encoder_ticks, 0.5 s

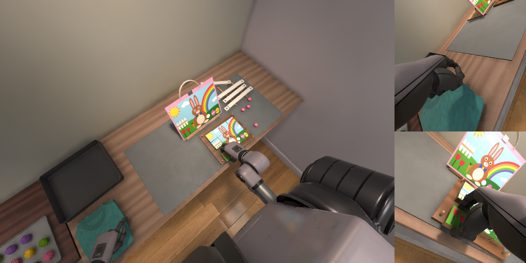R joints -45 -1 129 -2 -47 2, 229 -271 43, 0 1 -100, 100 -4 0, 46, tips 15 16 124, 23 76 125, 5 76 125, -12 42 56, -28 40 51. L joints -50 51 133 30 -37 3, 260 329 94, -1 0 -100, -85 53 1, 0, tips 33 -78 94, 26 -110 122, 5 -40 64, -11 -37 58, -27 -36 54. Torso joints 600. Base. Head -39 69. Camera 203 -36 828, 28 -23 -93, -63 -77 0
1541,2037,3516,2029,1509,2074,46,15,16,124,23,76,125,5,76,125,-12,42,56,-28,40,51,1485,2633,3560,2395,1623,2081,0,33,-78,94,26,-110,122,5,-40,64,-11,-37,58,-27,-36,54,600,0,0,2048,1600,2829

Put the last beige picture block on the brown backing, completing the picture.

1541,2036,3516,2028,1510,2073,49,16,13,125,23,77,125,5,77,125,-11,41,57,-27,39,52,1485,2633,3560,2395,1623,2081,0,32,-79,94,27,-109,122,5,-40,64,-11,-37,59,-27,-36,55,600,0,0,2048,1600,2829
